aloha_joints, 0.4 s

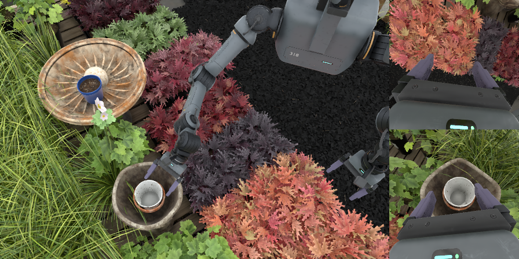R joints 40 32 -21 78 -20 -66 -136, 740 -418 1074, 69 -35 -64, -27 -94 22, 94. L joints 134 23 -130 77 -61 46 -68, 608 176 1293, 14 -24 -96, -58 -80 12, 94. Torso joints 497. Camera 1124 -131 2287, -47 -17 -87, -34 94 0
[2.345, 0.410, -2.263, 1.336, -1.067, 0.803, -1.190, 1.00, 0.702, 0.550, -0.358, 1.358, -0.354, -1.159, -2.370, 1.00, 0.497]

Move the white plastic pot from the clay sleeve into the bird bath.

[2.345, 0.411, -2.262, 1.336, -1.066, 0.803, -1.190, 1.00, 0.722, 0.520, -0.379, 1.338, -0.348, -1.193, -2.356, 1.00, 0.497]
